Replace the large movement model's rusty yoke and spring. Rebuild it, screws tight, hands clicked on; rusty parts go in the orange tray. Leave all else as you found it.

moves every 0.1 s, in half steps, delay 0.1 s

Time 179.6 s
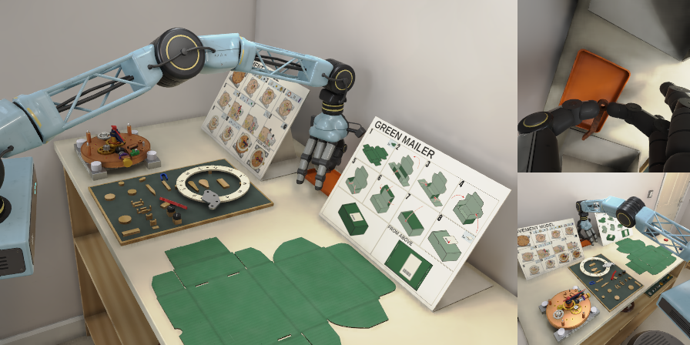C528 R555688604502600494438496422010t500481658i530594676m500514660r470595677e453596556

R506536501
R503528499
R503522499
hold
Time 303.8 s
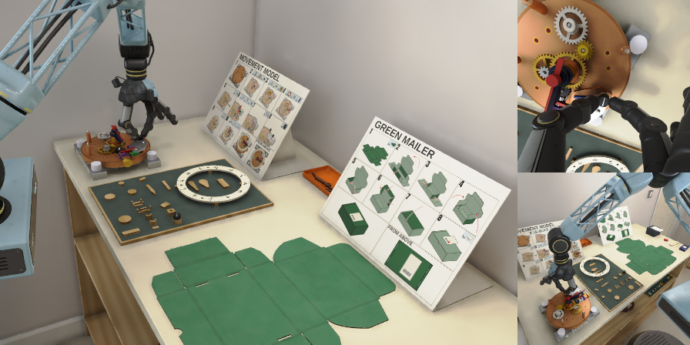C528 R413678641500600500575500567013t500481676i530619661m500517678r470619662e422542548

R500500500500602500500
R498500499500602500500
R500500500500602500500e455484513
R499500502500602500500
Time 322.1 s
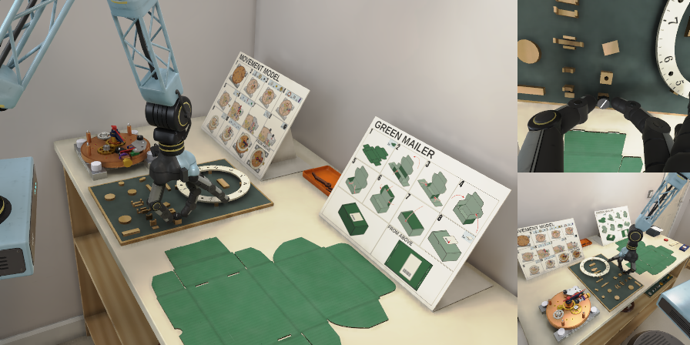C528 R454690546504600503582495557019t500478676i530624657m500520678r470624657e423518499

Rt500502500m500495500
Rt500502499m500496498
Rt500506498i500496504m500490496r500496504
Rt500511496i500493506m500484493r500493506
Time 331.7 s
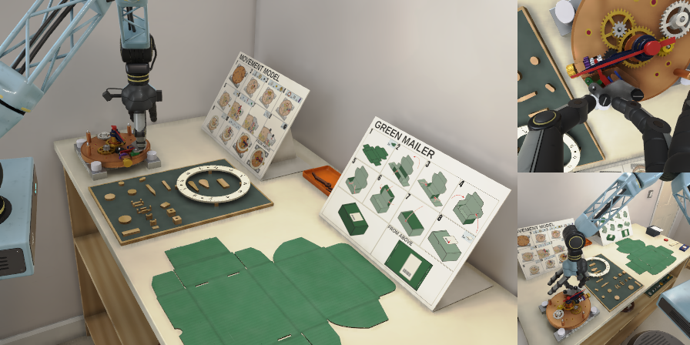C528 R417677628500600501506499600023t500476676i530624658m500522678r470624657e425536537

R501500498500600500500
R500500500500600500500
R498498499500600500500
R500498500500594500500e462486512
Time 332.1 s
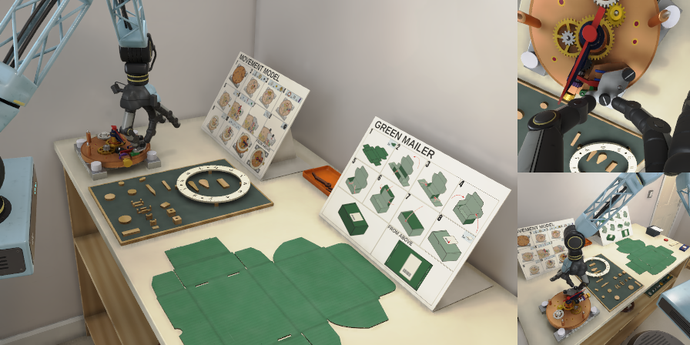C528 R417677627500600500569500572023t500476676i530624658m500522678r470624657e415532540

R500498500500560500500
R500498500500524500500
R501500498
hold
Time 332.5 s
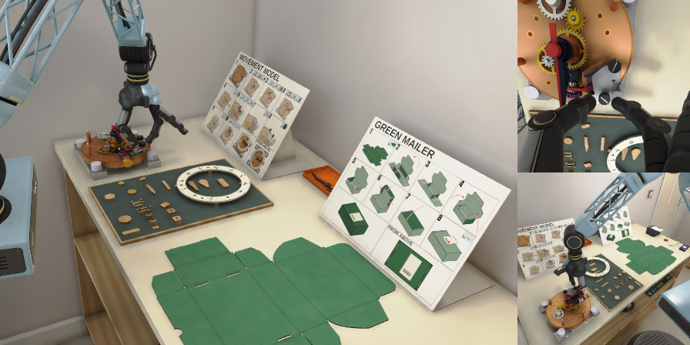C528 R417677627500600500586500551023t500476676i530624658m500522678r470624657e413531541

hold
R500506500
R500510500t500501500m500499500
Rt500503499m500495498r500499501
R500502500t500501500m500499500r500501500
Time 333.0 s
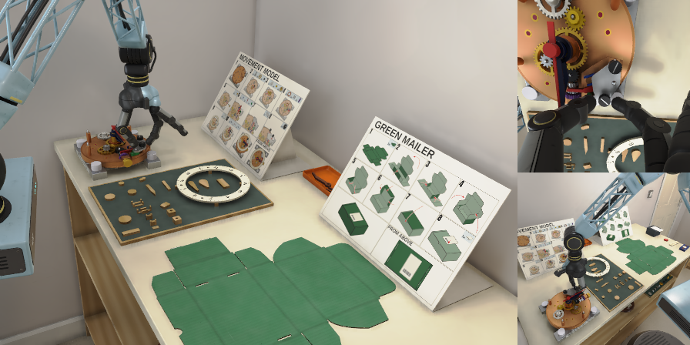C528 R417679628500600500586500551022t500476676i530624658m500521678r470624657e413531542

Rt500503499m500495498r500499501
Rt500507498i500497502m500488496r500495504
Rt500514495i500494505m500478491r500493506
Rt500517493i500491508m500475489r500492506
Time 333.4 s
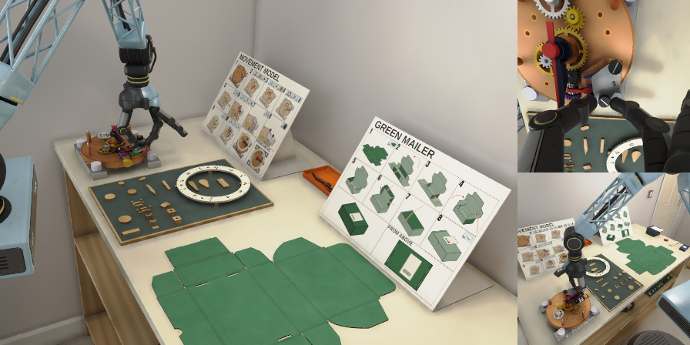C528 R417678628500600500586500551017t500479675i530619662m500519677r470621660e413531542

Ri500492506r500492506
R499500497i500494504m500475489r500492506
R499500497500506500500t500509497i500495504m500482493r500492505
R499500497500542500500t500507498i500493504m500485495r500492505
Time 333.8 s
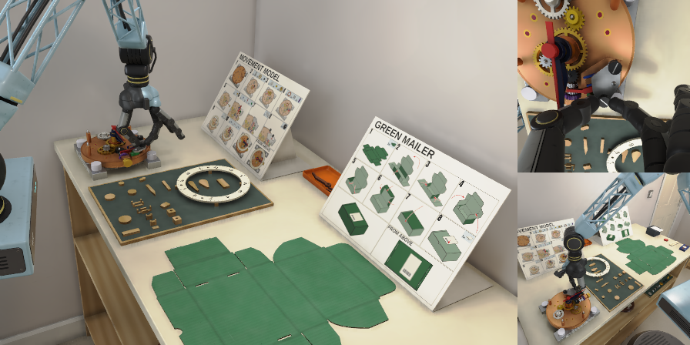C528 R417679628500600500587500550013t500481674i530610668m500518677r470612667e413531542

R498500499500582500500t500509497i500493504m500481493r500492505
R498500499500604500500t500512496i500495503m500478491r500492505
R498500499500610500500t500513495i500495503m500476489r500492505
R498500499500610500500t500514494i500495503m500474488r500491504
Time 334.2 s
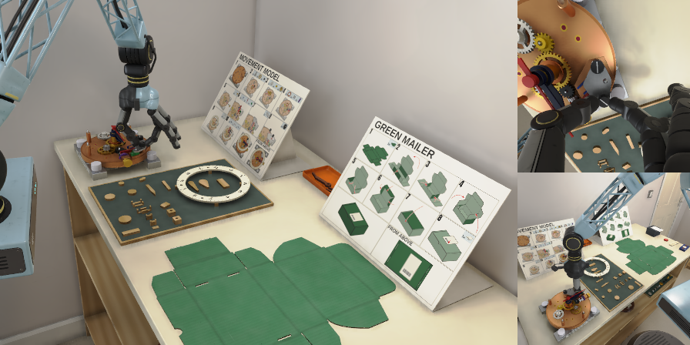C528 R417679628500600500599500489013t500481675i530604672m500517677r470602673e404529545

R500500500500608500500t500515494i500497502r500493504e455492513
R500500500500608500500r500495502
R500500500500608500500
R500498500501596498500t500510496m500483493r500499500
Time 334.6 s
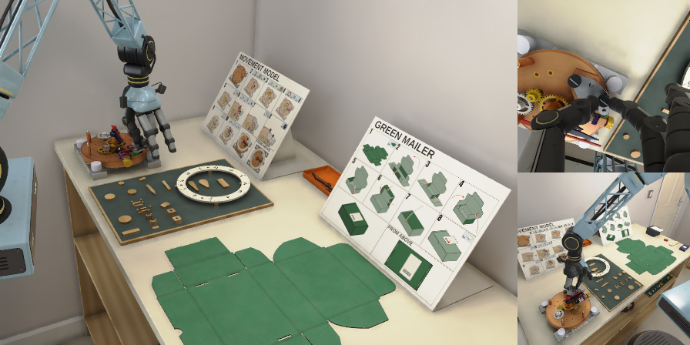C528 R417679628500600501564501423013t500481675i530601674m500517677r470595676e395528548

R500498500501558498500t500502499m500496499r500501499
R502496501t500499500m500501500r500502499
hold
R500498500t500499500m500501500
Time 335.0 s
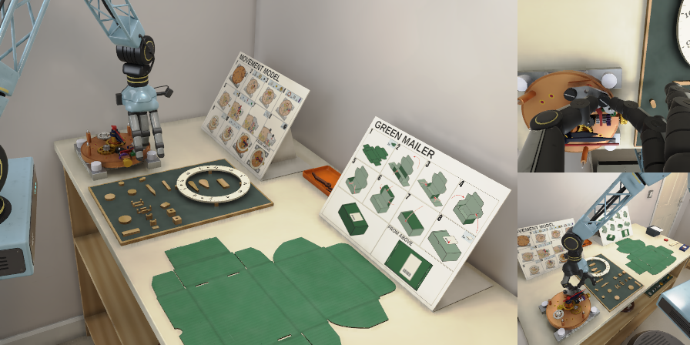C528 R417678628500600501542501409017t500479675i530601674m500519678r470596675e391527549

hold
Rt500499500
hold
R500500500500470500500m500500499
R501500498500428500500e538502488
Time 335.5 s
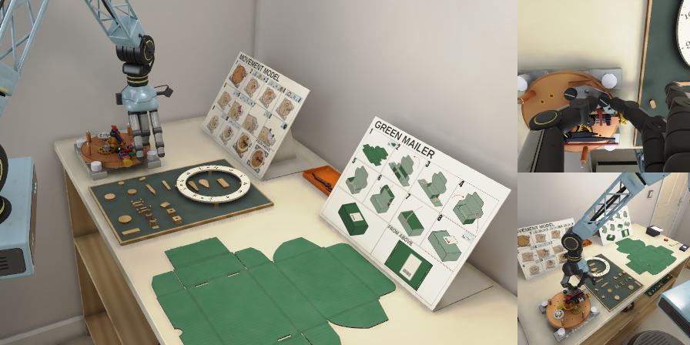C528 R417678628501600501548501412018t500478675i530601674m500520678r470596675e392527549

R501500498498400499500m500500499
R501500498500392500500
R499500497500392500500
R502500496500392500500
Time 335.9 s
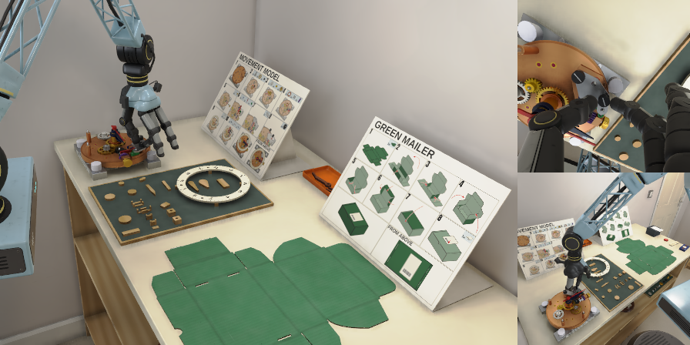C528 R417678628501600501594500467019t500478675i530601674m500520677r470596675e401528545

R501500498500394500500t500500501i500524482m500501501r500528482e552512481
R498500499500394500500t500503501m500498501
R501500498500398500500
R501500498500430500500t500504501i500508493m500496501
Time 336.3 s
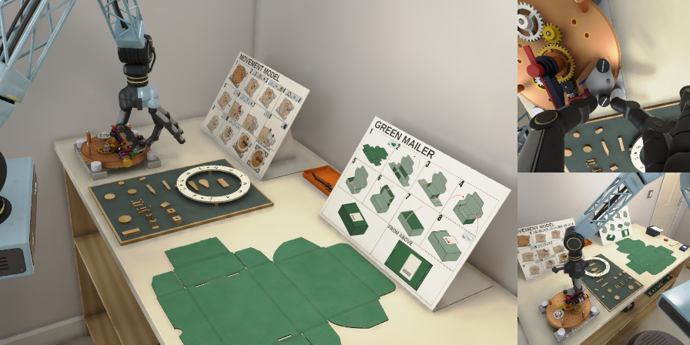C528 R417678627501600501592499539017t500480676i530622659m500520678r470622659e410530542

R500504500500474500500t500505500m500501500
R500504500499532502500t500505498i500499501m500491497r500499501
R501504498499580502500t500511495i500495505m500481492r500494505
R500502500500606500500t500516492i500493506m500471487r500493506e458490516
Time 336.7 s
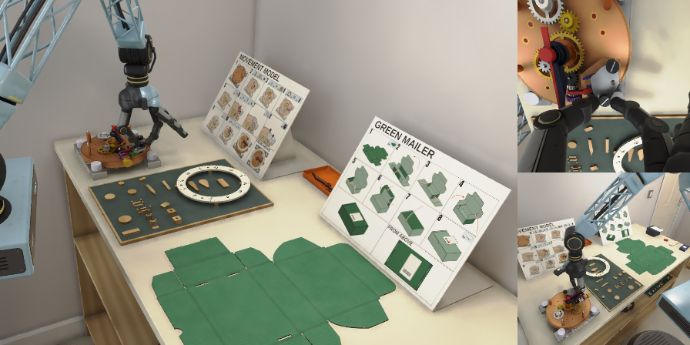C528 R417678627500600501596500528014t500481676i530624658m500519678r470623659e409530543

R500500500500610500500i500492506m500473488r500492506
R500500500500608500500t500517493i500492506m500473488r500492506
R502500501500608500500i500492506r500492506
R499500502500608500500i500492505r500492505
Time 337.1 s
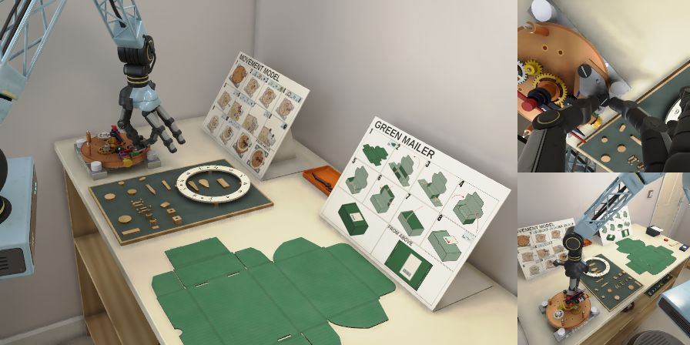C528 R417678628500600501589500454013t500482675i530614665m500518677r470613666e400528546

R502500501500608500500i500492505r500492505
R502500501500598500500t500512495i500496503m500481492r500496503
R502498501500562500500t500504499i500503498m500494498r500503499
R502498501501514498500t500499500i500505497m500501500r500505497
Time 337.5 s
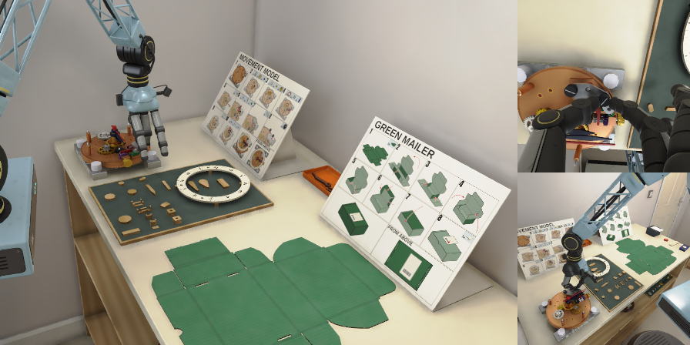C528 R416678628500600501543501410014t500481675i530608670m500518678r470608670e392528549

R503498499499456497500e521500492
R501498498499414497500t500499500r500503497
R503500499500394500500m500500499r500504497
R499500497500390500500t500498500m500502500r500506495
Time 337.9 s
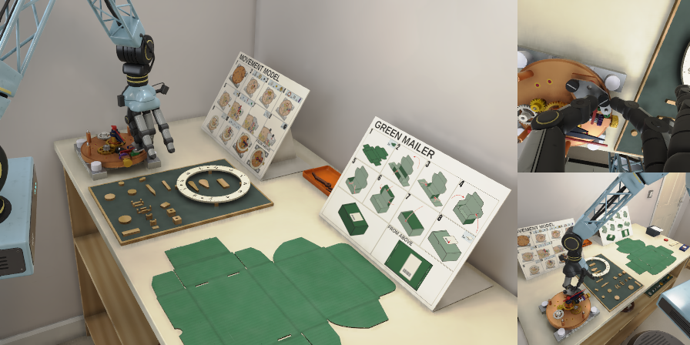C528 R417678628501600501579500439017t500479676i530612667m500519678r470608670e398528547

R499500497500390500500t500498499m500503500
R499500497498392499500t500498499m500502500r500504497
R501500498500392500500t500504500i500513490m500497501r500516487
R500500500500392500500t500504501e554514482
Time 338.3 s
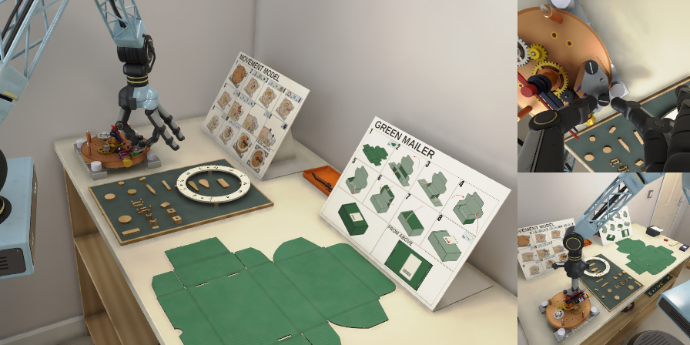C528 R417678628501600501599499511020t500478675i530614665m500521678r470610669e406529544

R501500498500408500500
R501502498500448500500t500504500m500500499
R498504499499498502500t500505498i500500499m500491497r500505496
R501504498499554502500t500512495i500496504m500480492r500500499
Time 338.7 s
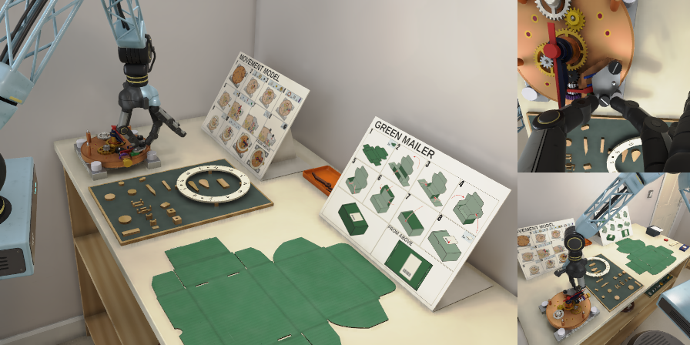C528 R417678627500600501587499549016t500481676i530624657m500521678r470620661e412531542

R500502500500592500500t500517492i500493506m500470486r500496503
R498500499500608500500i500492506m500472487r500492506
R500500500500610500500t500517492i500492506r500492506
R500500500500610500500i500492506r500492506e456492516
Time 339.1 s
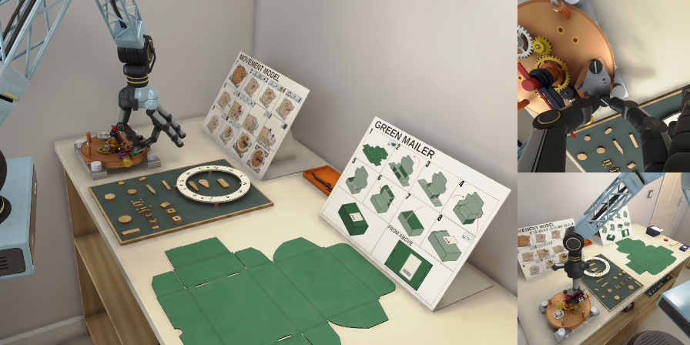C528 R417678628500600501599500483013t500482675i530615664m500518678r470615665e403529545

R500500500500610500500t500517493i500492505r500492505
R502500501500608500500i500492505m500473488r500492505
R502500501500608500500i500492505r500492505
R502498501500584500500t500509497i500499501m500486495r500498501
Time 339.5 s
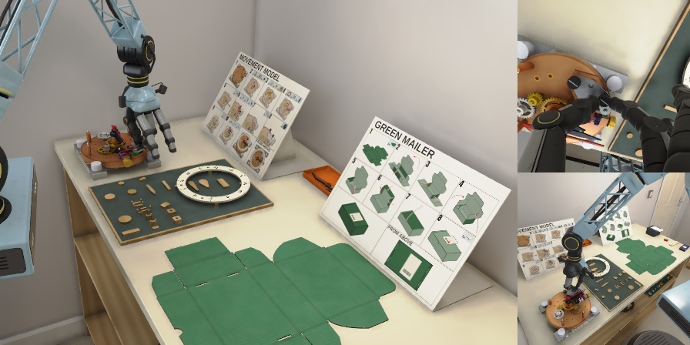C528 R417679628500600501559501419013t500482675i530607670m500518678r470606671e394528548

R503498499500544500500t500501500i500505497m500499500r500504497
R503498499501490498500t500499500m500501500
R501498498501438498500r500505497
R501498498499404497500t500500499m500501499e544502484
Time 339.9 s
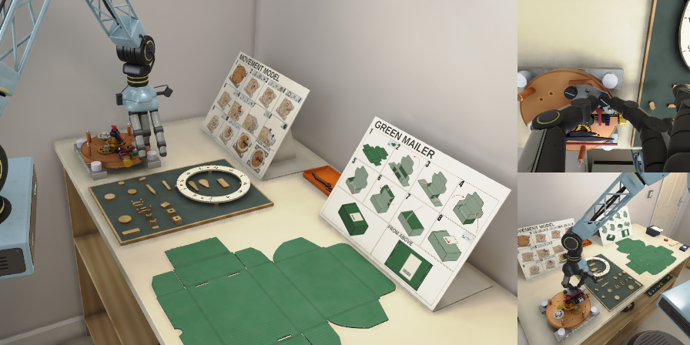C528 R417678628500600501558501418017t500479676i530611668m500520678r470609668e393528548

R501500498498392499500t500499499
R499500497500390500500t500498499m500503500
R499500497500392500500t500498499m500502500
R501500498500392500500t500499500i500513490m500500501r500514489
